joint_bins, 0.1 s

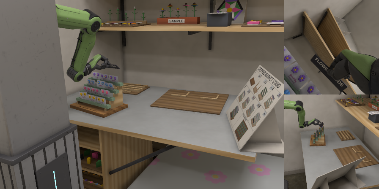R joints -63 81 93 -109 136, 107 -733 252, -40 -81 -42, 11 -50 86, 0, tips 22 47 122, 19 61 127, 6 34 78, -10 33 67. Torso joints 793. Base. Camera -786 540 559, 45 -84 -30, -89 -46 -3

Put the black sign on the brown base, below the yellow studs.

129 135 142 124 121 0 128 128 128 128 128 128 128 128 128 128 128 128 128 128 128 128
